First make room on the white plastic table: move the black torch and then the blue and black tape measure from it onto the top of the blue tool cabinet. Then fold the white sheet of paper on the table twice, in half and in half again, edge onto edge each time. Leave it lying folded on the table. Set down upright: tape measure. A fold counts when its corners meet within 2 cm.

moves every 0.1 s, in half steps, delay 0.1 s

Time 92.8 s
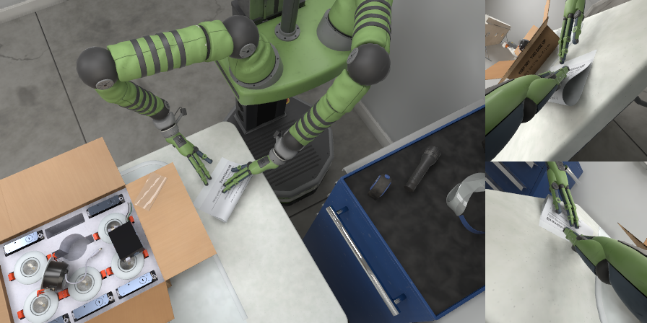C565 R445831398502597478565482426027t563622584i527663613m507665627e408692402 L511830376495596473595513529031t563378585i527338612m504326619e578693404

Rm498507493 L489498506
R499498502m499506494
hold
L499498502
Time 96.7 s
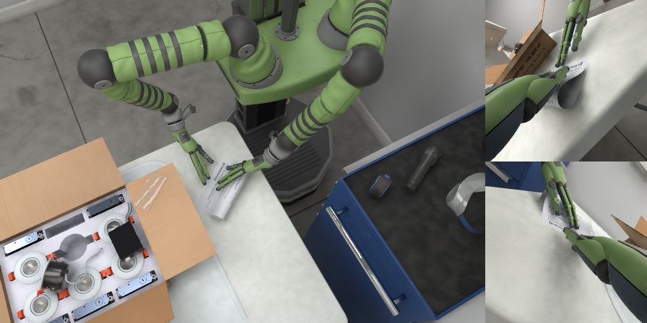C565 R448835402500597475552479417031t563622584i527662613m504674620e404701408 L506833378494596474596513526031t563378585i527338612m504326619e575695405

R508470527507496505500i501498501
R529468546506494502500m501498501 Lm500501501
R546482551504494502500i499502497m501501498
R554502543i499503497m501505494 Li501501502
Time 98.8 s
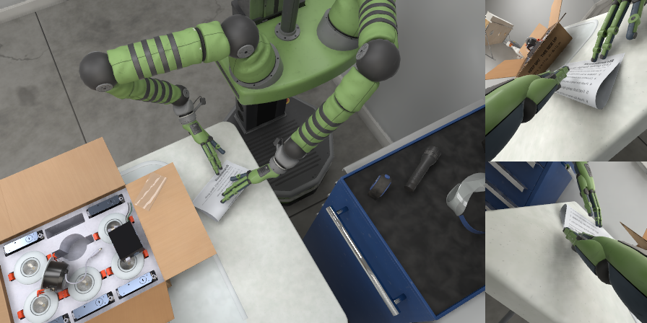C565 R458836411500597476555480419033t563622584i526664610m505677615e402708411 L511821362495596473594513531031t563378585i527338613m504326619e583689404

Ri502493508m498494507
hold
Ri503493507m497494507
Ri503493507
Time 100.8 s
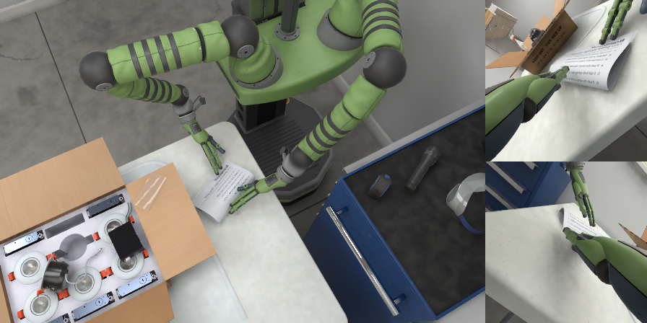C565 R458835411501597475555478419031t563622584i527662613m504675619e402708411 L519825359496596473593514534031t563378585i527338612m504326618e588692403

Rm496494506 L573498614
Rm497493507 L562514596
L545540570
L525558538
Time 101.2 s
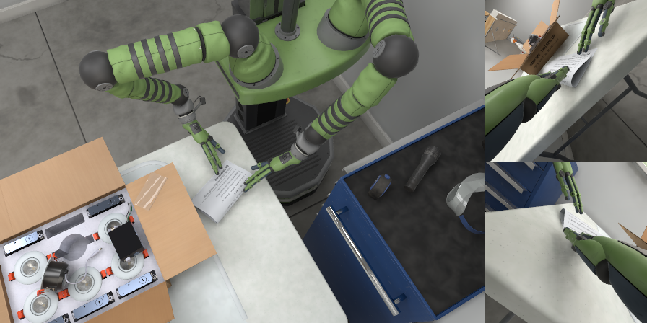C565 R458835411501597475555478419031t563622584i528662613m504674619e402708411 L531824379496596472593514534031t563378585i527338612m504326618e592685404

Ri504496504m497493507 L511562520
L502532505
Ri503496504 L501490503
L491454490i501502502m501501501
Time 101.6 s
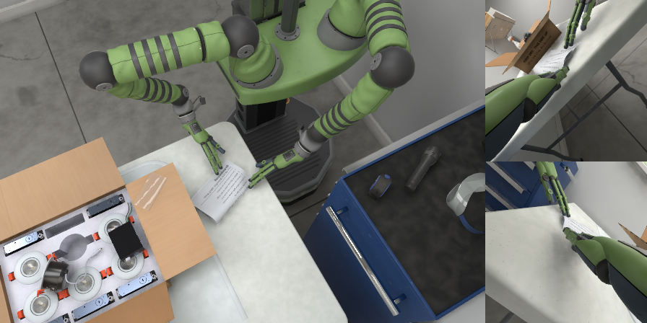C565 R458835411501597475555478419031t563622584i528662613m504674619e402708411 L534833384496596473593514535032t563378585i526337611m503326618e593694402

L473438470
L451446446
Ri503496504m498492508 L435470426
L438506430
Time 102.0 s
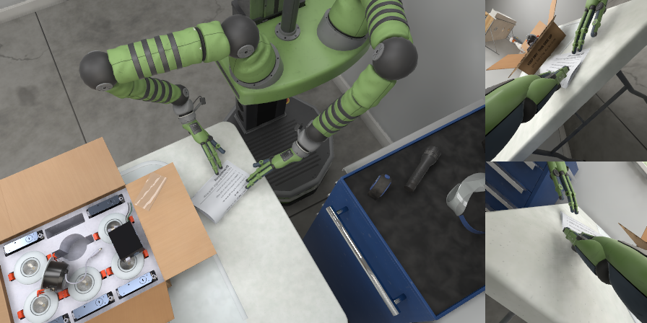C565 R458835411501597475555479419031t563622584i528662613m504674618e402708411 L530825379496596473593513534031t563378585i527338612m504327619e591686404

Ri503497504 L456540450
L479558477
Ri502497504 L493558491
Ri502496504 L500542500
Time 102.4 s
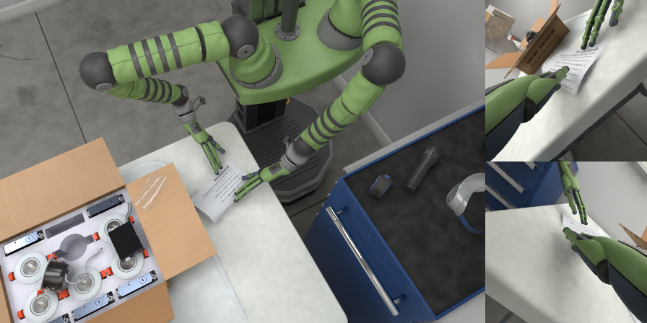C565 R458835411501597475555479419031t563622584i528662612m504674618e402708411 L521828369497596473593513535031t563378585i527338612m504327619e586693403

L502522501
Ri501496504
Rm499492509 Li501503504m501503504
Li501504505m501503505
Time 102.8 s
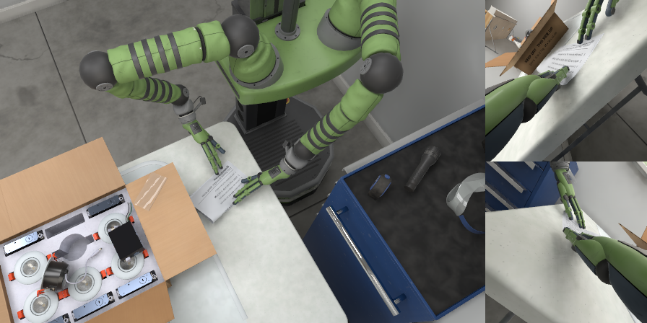C565 R458835411501597475555479419031t563622584i528662612m503674618e402708411 L521834368494596472593515534033t563378585i526335609m504324616e587699402

Li501505506m501504505
Rm500492509 Lm501505505
Li502506506m501504504
Li502506506m501505505
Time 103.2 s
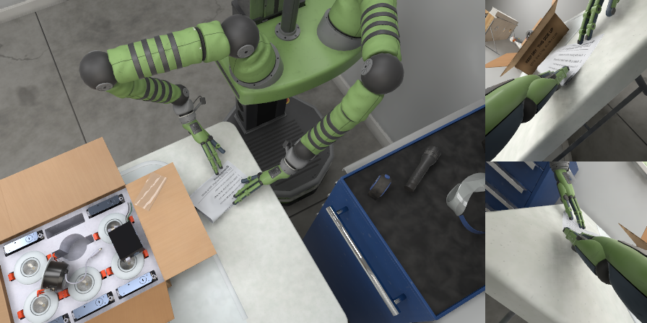C565 R458835411501597475555479419031t563622584i528662612m503674619e402708411 L520834368494596472593516534033t563378585i526336610m504324617e588699401

Ri500497504 Li502506506
Lm501505506
Rm500492509 Li502506507
Rm501492509
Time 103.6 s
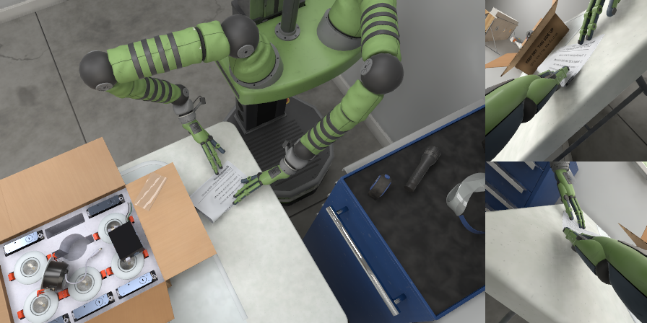C565 R458835411501597475555478420031t563622584i528662613m503674619e402708411 L520834368493596472593517534032t563378585i527337610m504325617e588699401

Ri500496503 Li502506507
Rm501491508 Li501506507
Li501506508m500505506
Ri499497503m501491508
Li502505506
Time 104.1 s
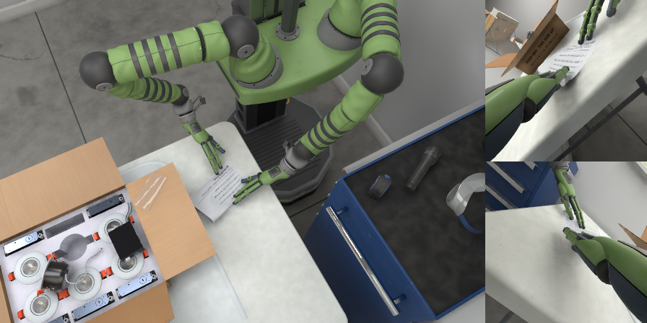C565 R458835411501597475555478420030t563622584i528661612m503674619e402708411 L520834368493596472592517534032t563378585i527337611m504326618e588699401

Rm502492509 Li502506507
Ri499498503 L505506504i502506506
L505490504i501507507
Rm503491509 L504470502i502505505m500504504
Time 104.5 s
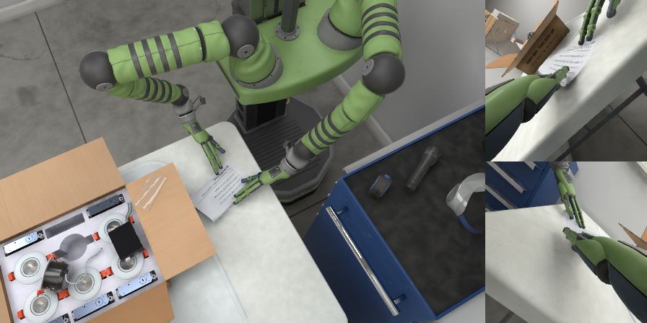C565 R458835411501597475555479419031t563622584i528662612m503674618e402708411 L520834368492596471592518534031t563378585i527338613m504327620e589699401

L492454484503504493500i502504503m500502502
L475448460502512494500i501501499m500498497
Rm503491510 L456456433502520496500i499496495m500496495
L448474416501524498500i498496495
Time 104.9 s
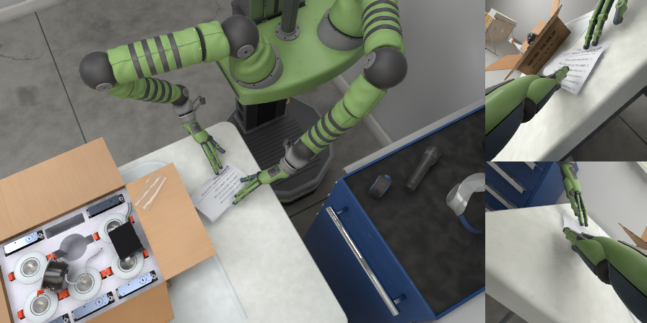C565 R458835411501597475555479419031t563622584i528662612m503674618e402708411 L519827365494596473594515532026t563378585i529345621m504330623e589694402

L444494410500526500500i499494494m500498498
Ri498498503 L450508415498524499500
Rm503491510 L468528440498516499500
L485546468
